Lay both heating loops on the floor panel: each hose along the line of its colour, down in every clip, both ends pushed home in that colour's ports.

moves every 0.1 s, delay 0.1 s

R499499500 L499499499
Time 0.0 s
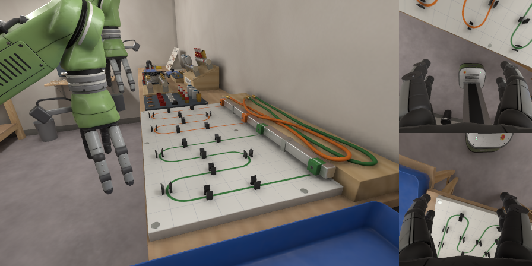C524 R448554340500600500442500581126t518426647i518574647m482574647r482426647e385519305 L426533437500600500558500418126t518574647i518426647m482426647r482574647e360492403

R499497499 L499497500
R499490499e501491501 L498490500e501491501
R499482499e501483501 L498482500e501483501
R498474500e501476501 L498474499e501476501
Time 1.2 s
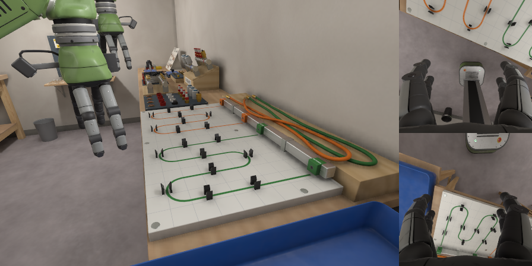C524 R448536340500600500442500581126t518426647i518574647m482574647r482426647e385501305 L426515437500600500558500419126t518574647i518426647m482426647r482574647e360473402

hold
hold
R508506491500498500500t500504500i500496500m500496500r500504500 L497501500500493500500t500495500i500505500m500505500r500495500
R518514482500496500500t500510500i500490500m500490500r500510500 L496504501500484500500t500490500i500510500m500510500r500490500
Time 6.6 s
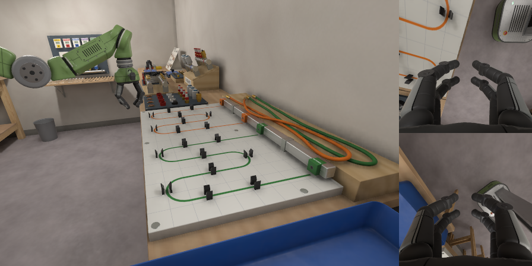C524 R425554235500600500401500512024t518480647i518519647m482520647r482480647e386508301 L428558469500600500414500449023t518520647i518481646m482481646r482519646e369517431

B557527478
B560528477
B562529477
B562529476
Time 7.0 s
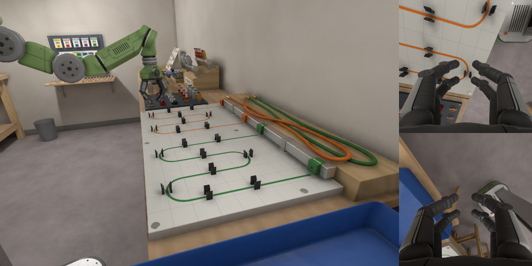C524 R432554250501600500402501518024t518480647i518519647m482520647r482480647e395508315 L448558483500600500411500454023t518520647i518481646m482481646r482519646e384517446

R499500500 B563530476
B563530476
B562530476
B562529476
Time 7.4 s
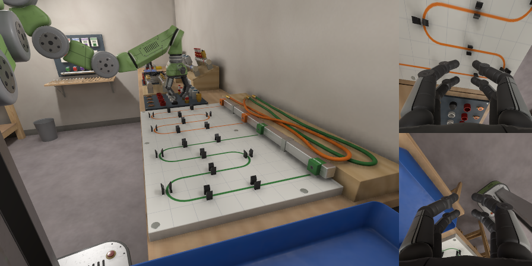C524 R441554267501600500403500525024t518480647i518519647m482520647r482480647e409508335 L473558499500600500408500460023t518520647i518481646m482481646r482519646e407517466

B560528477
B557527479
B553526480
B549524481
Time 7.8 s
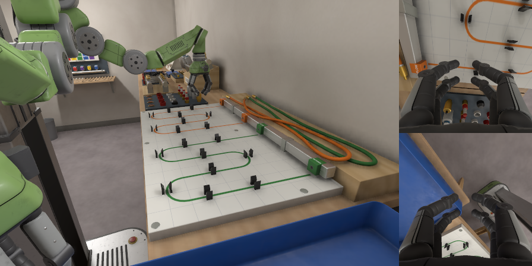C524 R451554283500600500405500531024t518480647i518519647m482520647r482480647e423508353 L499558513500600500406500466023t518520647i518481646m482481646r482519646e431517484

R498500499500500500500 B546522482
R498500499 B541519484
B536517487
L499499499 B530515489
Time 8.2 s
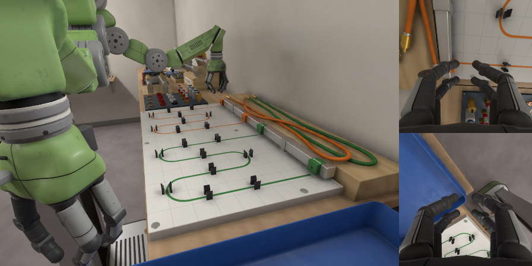C524 R459553295500600500407500536024t518480647i518519647m482520647r482480647e435508366 L519558522500600500404500471023t518520647i518481646m482481646r482519646e449517496

B524512491
B518509492
B512506495
hold
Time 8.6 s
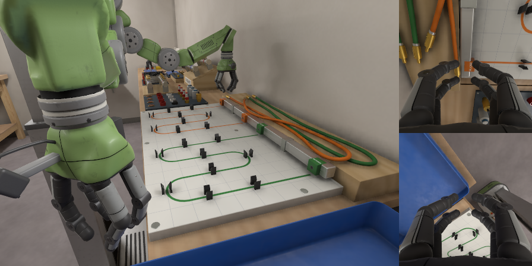C524 R465553302500600500408500539024t518480647i518519647m482520647r482480647e443508374 L531558527500600500403499474023t518520647i518481646m482481646r482519646e461517504

hold
hold
hold
hold
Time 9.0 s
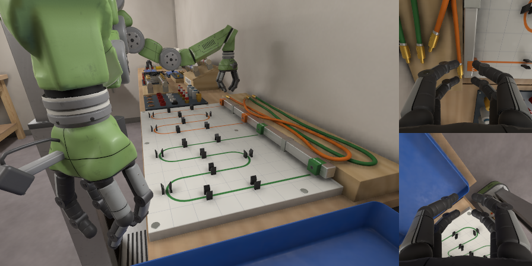C524 R465554302500600500408500539024t518480647i518519647m482520647r482480647e443508374 L531558526500600500403500474023t518520647i518481646m482481646r482519646e461517504

hold
hold
hold
hold
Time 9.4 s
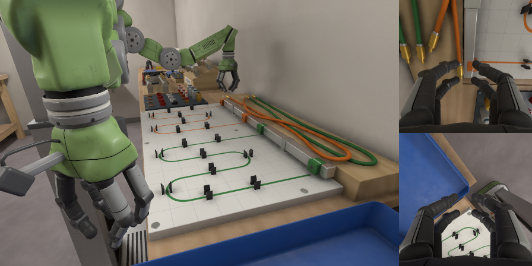C524 R465554302500600500408500539024t518480647i518519647m482520647r482480647e443509374 L532558527500600500403500474023t518520647i518481646m482481646r482519646e462517504

L502506499
L506514499500499500500
L507521500
L506523500500499499500t500497500i500503500m500502501r500498501
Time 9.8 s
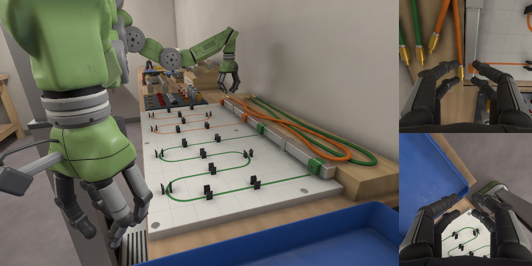C524 R465554302500600500408500539024t518480647i518519647m482520647r482480647e443508374 L534562526499600500404499473023t518520647i518481646m482481646r482519646e463518504

L503519500t500494500i500505500m500504501r500496501
L500512500m500504500
L498505500t500494500i500505500m500506500r500494500
Lt500494500i500505500m500506500
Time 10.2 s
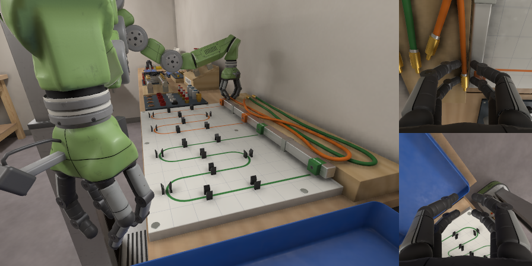C524 R465554302500600500408500539024t518480647i518519647m482520647r482480647e443508374 L535568526500600500404500473015t518515647i518484647m482483647r482517647e463519504

Lt500495500i500505500r500495500
Lt500495500i500505500m500500499r500495500
Lt500494500i500506500r500499500
Lt500493499i500506499
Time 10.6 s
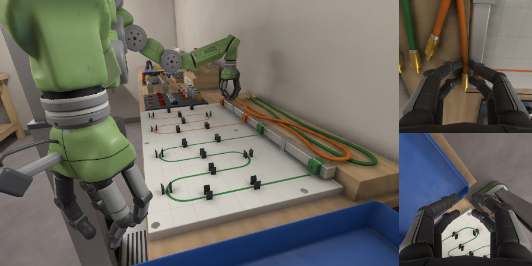C524 R465554302500600500408500539024t518480647i518519647m482520647r482480647e443509374 L535568526500600500404500473007t518511648i518488647m482485647r482513647e463519504

Lt500492499i500508499r500500499
Lt500493497i500509497m500506499r500493498
Lt500490495i500513494m500510497r500489496
Li500513494m500510497r500489496
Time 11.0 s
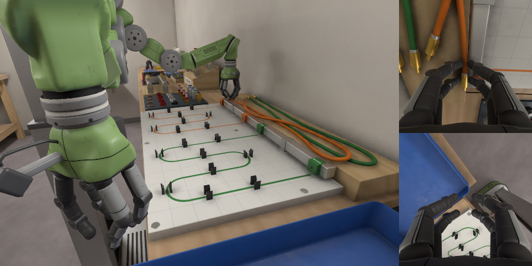C524 R465554302500600500408500539024t518480647i518519647m482520647r482480647e443509374 L535568526500600499404500473006t518510649i518488649m482485647r482513647e463519504

hold
L498503501
L497497501
L495489500
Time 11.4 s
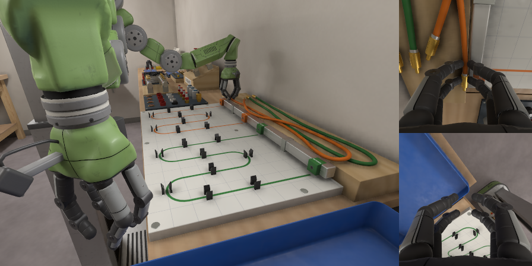C524 R465554302500600500408500539024t518480647i518519647m482520647r482480647e443509374 L535568526500600500404500473005t518510648i518489648m482486647r482511646e463519504

L491482498
L487479496
L480479495500505500500r500496499
L473481493500511500500t500489496i500514495m500505498r500496499
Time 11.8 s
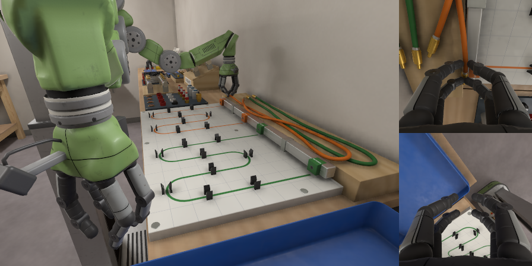C524 R465554302500600500408500539024t518480647i518519647m482520647r482480647e443509374 L532563525500600500404500473005t518510648i518489648m482492645r482505644e461519503

L463483490500518500500t500488495i500515494m500506497r500495498
L456485488500524501500t500487495i500516493m500507497r500494497
L452487487500529501500t500486494i500518492m500508496r500492496
L451489487500532501500t500485493i500519491m500509496r500491496
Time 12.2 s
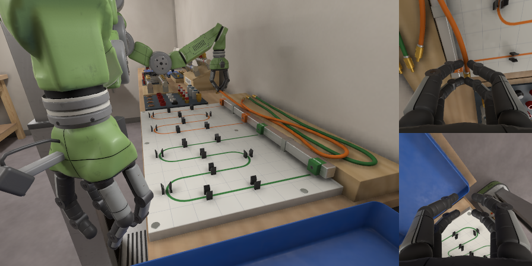C524 R465554302500600500408500539024t518480647i518519647m482520647r482480647e443508374 L516555521501600500400501501005t518509648i518489648m482492645r482504644e444520498

L454493488501533502500t500485493i500521490m500511495r500490495
L458500489501533503500t500484493i500522490m500512495r500489495
L460511492502535504500t500483492i500523489m500513494r500488494
L462521496502536505500t500482491i500524488m500514493r500487493
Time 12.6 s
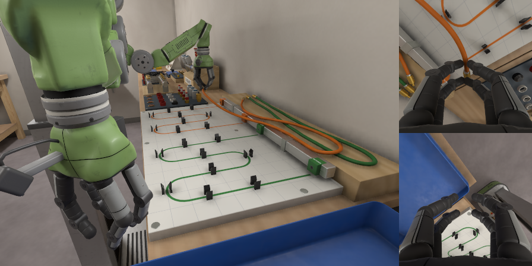C524 R465554302500600500408500539024t518480647i518519647m482520647r482480647e443508374 L499552517501600501409500541004t518509648i518489648m482492644r482504644e431518494

L465529498503536507500t500481491i500526487m500515493r500486493
L471531500503533507500t500480490i500527486m500517492r500485492
L484526501502527506500i500528485m500518491r500483491
L499520503500520503500t500479489i500529484m500518490
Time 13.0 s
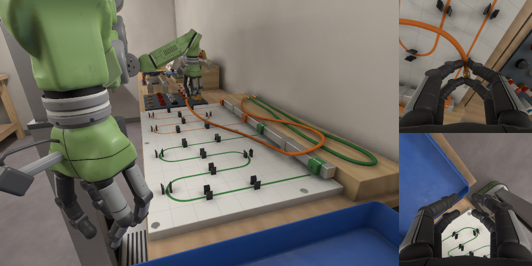C524 R465554302500600500408500539024t518480647i518519647m482520647r482480647e443509374 L485563516495600507440491580004t518509648i518489648m482493644r482504644e418521489

L517515507497515499500
L531513512494513496500
L540510514494511496500
L542508514495509497500
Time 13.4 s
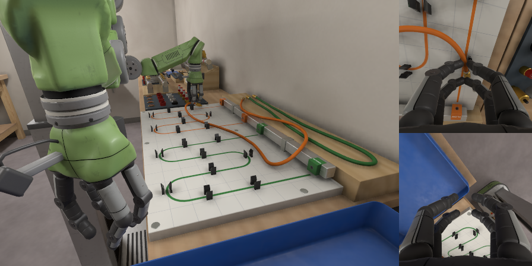C524 R465554302500600500408500539024t518480647i518519647m482520647r482480647e443509374 L491570518496600504462494592004t518509648i518489648m482493644r482503644e422524491

L536506512497506497500
L525503509499504497500
L512501504
L503499501
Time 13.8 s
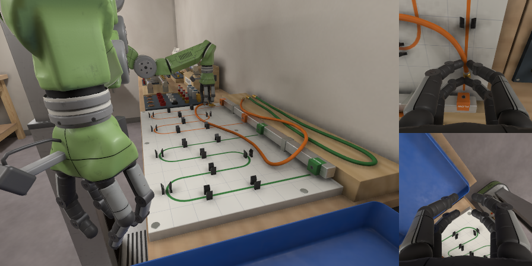C524 R465554302500600500408500539024t518480647i518519647m482520647r482480647e443509374 L506573523499600500472500596004t518509648i518489648m482493644r482503644e435523496

Le495478498
hold
hold
L500501501i500529485
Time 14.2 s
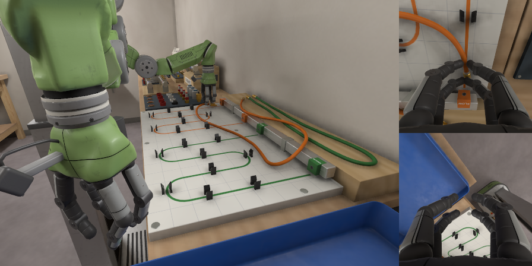C524 R465554302500600500408500539024t518480647i518519647m482520647r482480647e443509374 L507573523500600500472500596004t518509648i518489648m482493644r482503644e436524496

L499502501t500487492i500520489m500511494r500490494
L499502500t500500497i500504496m500498500r500505501
Lt500510499i500493499m500488502r500515503
L499501500t500510499i500490499m500488502r500516503
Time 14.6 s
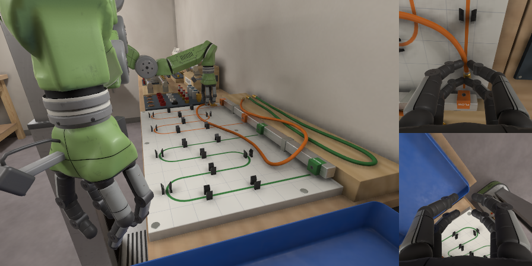C524 R465554302500600500408500539024t518480647i518519647m482520647r482480647e443509374 L507574523500600500472500596005t518510647i518489647m482492644r482504643e436524496

L499502501t500509500r500514503
Lt500504500i500495500
L499500500t500501500r500502500
Lr500502500
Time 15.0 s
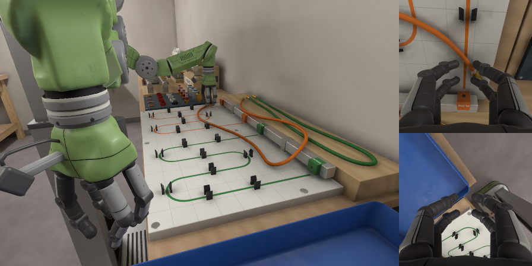C524 R465554302500600500408500539024t518480647i518519647m482520647r482480647e443509374 L507575523500600500472500596025t518520646i518480646m482481646r482519646e436524496

hold
hold
hold
L498494501500495499500r500500501
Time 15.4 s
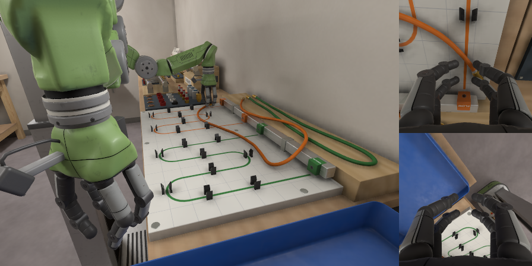C524 R465554302500600500408500539024t518480647i518519647m482520647r482480647e443509374 L507575523500600500472500596025t518521646i518480646m482480646r482520646e436524496

L498489503500488499500
L496490505500473500500r500499500
L495495507500459500500
L495498507500456500500
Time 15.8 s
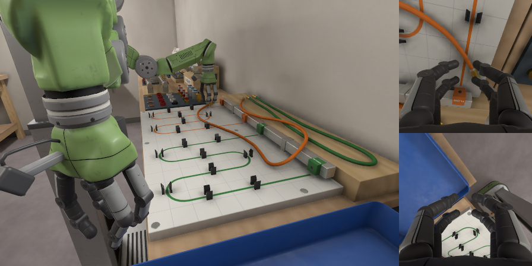C524 R465554302500600500408500539024t518480647i518519647m482520647r482480647e443509374 L506572524500600500447500585025t518521646i518480646m482480646r482520647e435525497

L496499507500462500500
L497499505500476500500
L498499502
hold
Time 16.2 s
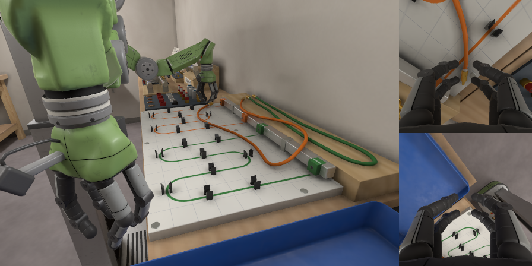C524 R465554302500600500408500539024t518480647i518519647m482520647r482480647e443509374 L505571526500600500415500553025t518521646i518480646m482480646r482520647e436526497

hold
hold
L499507501500506500500
L499515501500511500500t500498500i500502500m500502500r500497500
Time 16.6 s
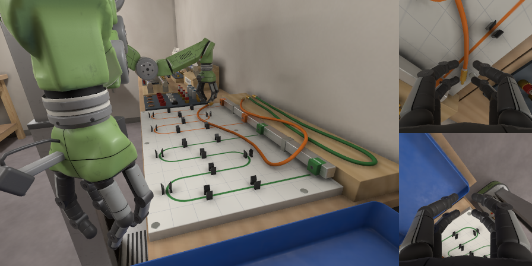C524 R465554302500600500408500539024t518480647i518519647m482520647r482480647e443509374 L505572526500600501417500555025t518521646i518480646m482480646r482520647e435526497

L499517501499510500500t500496500i500504500m500504500r500495500
L499514501500506500500t500496500m500504500r500495500
L499508501t500496500i500504500m500504500r500495500
L499503500t500496500i500504500m500504500r500495500
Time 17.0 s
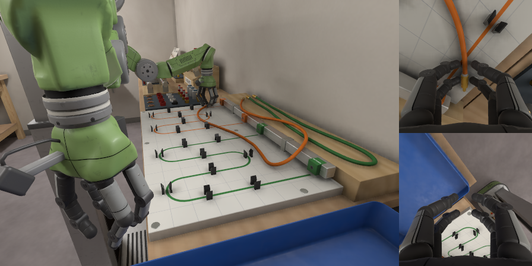C524 R465554302500600500408500539024t518480647i518519647m482520647r482480647e443509374 L505578527500600501423499563017t518516646i518484646m482484646r482515647e435528497

Lt500496500i500504500m500504500r500495500
Lt500496500i500504500m500499500r500500499
Lt500496500i500504500r500500499
Lt500496500i500504500
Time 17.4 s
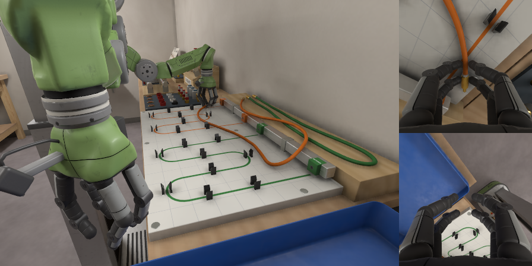C524 R465554302500600500408500539024t518480647i518519647m482520647r482480647e443509374 L505578527500600501423499563009t518512646i518487646m482485647r482514647e435528497

Lt500495500i500505500
Lt500497500i500501500
Lt500493497i500510496m500510497r500491497
Lt500486493i500520490m500520492r500481492
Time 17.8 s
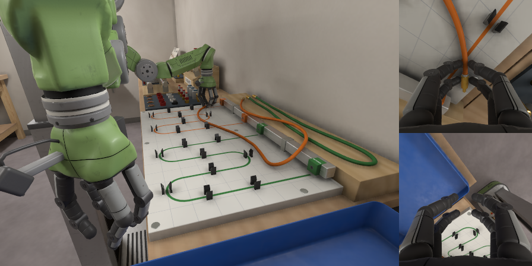C524 R465554302500600500408500539024t518480647i518519647m482520647r482480647e443509374 L505578527500600501423500563008t518511648i518487647m482484647r482514646e435528497

L499500500499501500500t500481490i500527486m500526488r500475488
L499496499500505500500
L500492498500510500500
L501491497500515499500r500477489
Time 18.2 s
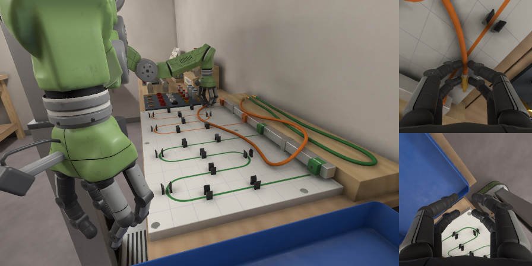C524 R465554302500600500408500539024t518480647i518519647m482520647r482480647e443509374 L505577526500600500426500567006t518510647i518488647m482486646r482512646e435527497

L500493496500519500500
L501495494500525500500
L502496493500529500500
L502497494500526500500
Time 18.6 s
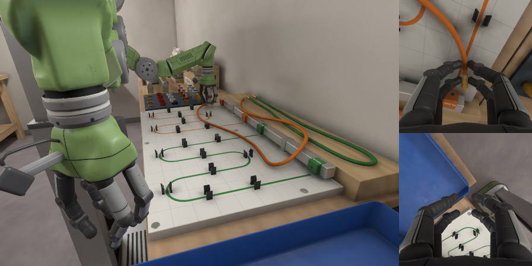C524 R465554302500600500408500539024t518480647i518519647m482520647r482480647e443509374 L506574524500600500455500589006t518510647i518488647m482486646r482512646e435525497

L501498496500520500500
L500499498500511500500
hold
hold
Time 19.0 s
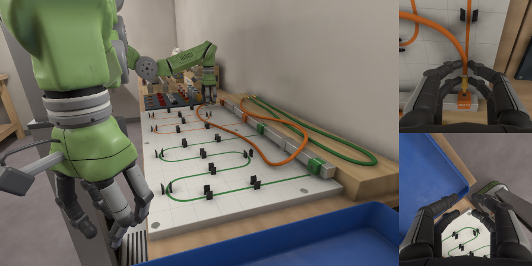C524 R465554302500600500408500539024t518480647i518519647m482520647r482480647e443509374 L507574522500600500472500596006t518510647i518488647m482486646r482512646e436525496

L500500502t500478488i500533482m500530484r500471484
L503500503500501500500t500465475i500548462m500546465r500455465
L505499503t500457464i500556444m500554448r500447448
L507499503500501499500t500457463i500556443m500554447
L507499503r500448448
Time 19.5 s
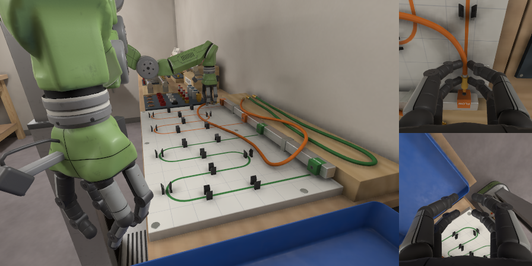C524 R465554302500600500408500539024t518480647i518519647m482520647r482480647e443509374 L509574523500600500473500596006t518509646i518488646m482487646r482511645e438524497

L507500503
L508499503r500448449
L510498503
L512497504
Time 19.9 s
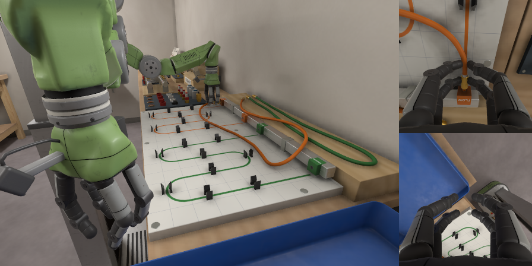C524 R465554302500600500408500539024t518480647i518519647m482520647r482480647e443509374 L511574524500600500473500596005t518509646i518488646m482487646r482510645e440524498

L513498504t500458465
L514497505
L513497505
L508499504
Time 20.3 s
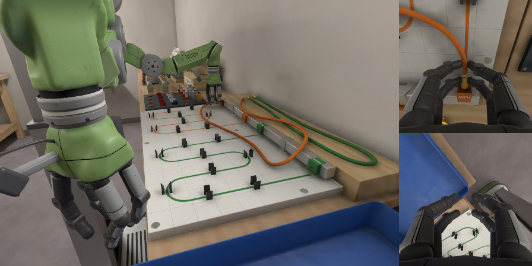C524 R464554302501600500408501539024t518480647i518519647m482520647r482480647e443509374 L513574524500600500473500596005t518509646i518488646m482487645r482511645e443523499

L503498502i500555445m500553449r500448450
L500498501t500467477i500547463m500545466r500457467
L499499500t500491493i500520489m500519490r500483491
L499499500t500509500i500495499m500495500r500507501
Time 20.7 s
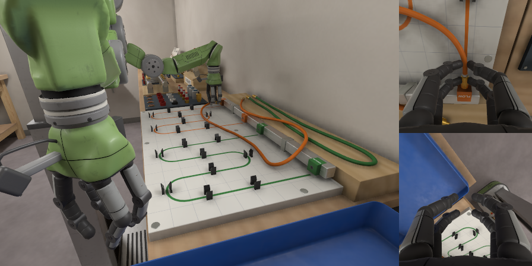C524 R465554302500600500408500539024t518480647i518519647m482520647r482480647e443509374 L514574525500600500473500596006t518509646i518488646m482487645r482511645e442523499

L499499500t500511501i500490501m500491502r500511502
Lt500511502i500488502m500490502r500511502
Lt500506501i500492501m500493501r500507501
L498499500t500501500i500498500m500498500r500502500
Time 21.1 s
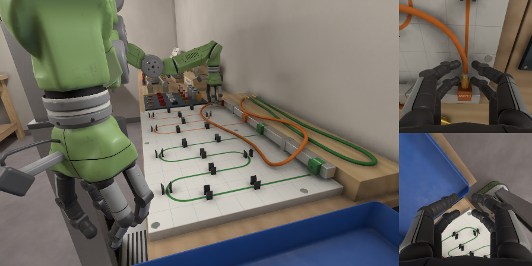C524 R465554302500600500408500539024t518480647i518519647m482520647r482480647e443509374 L514574524501600500473500596023t518520646i518481647m482480647r482520646e442523498

L498496500m500501500r500499500
L499492499
L499486494500503500500m500501500
L500483485500507501500t500498500i500503500m500502500r500497500
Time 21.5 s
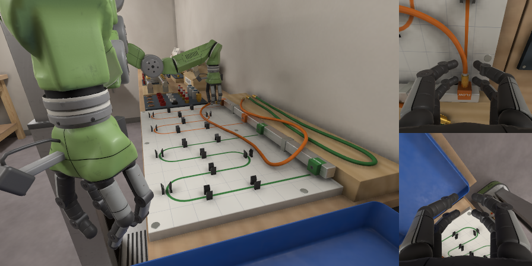C524 R465554302500600500408500539024t518480647i518519647m482520647r482480647e443509374 L514572524501600500474500596027t518521647i518478647m482479647r482521647e442522498

L501485468500514500500t500492497i500512496m500513496r500488496
L502492451500521500500t500498500i500502500m500502500r500498500
L502497439500526500500t500491497i500514495m500514495r500486495
L502499434500528500500t500503502i500496502m500495502r500505502
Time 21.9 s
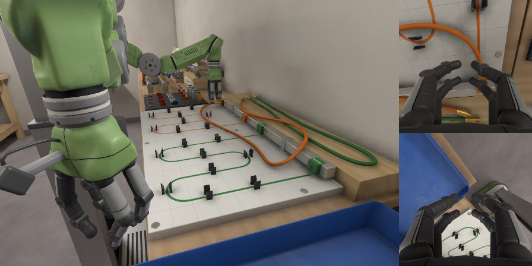C524 R465554302500600500408500539024t518480647i518519647m482520647r482480647e443509374 L514567512500600500492500600015t518516645i518485645m482486645r482514645e440521494

Re500501500 L502501433499529500500e497496482
L502502432499530500500t500505502i500492503
L503501432499530500500
L502502433499529500500r500501500
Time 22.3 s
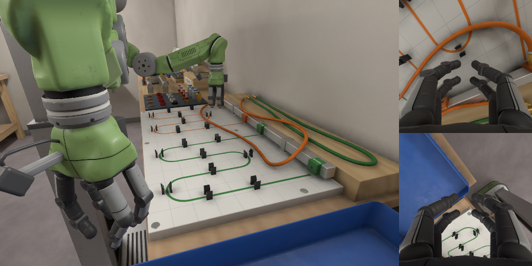C524 R465554302500600500408500539024t518480647i518519647m482520647r482480647e443509374 L515568480500600501538499592020t518519647i518482647m482482647r482518647e439520484

L503501435499528500500
L502501440499526500500
L502500454499520500500
L500500470499513500500
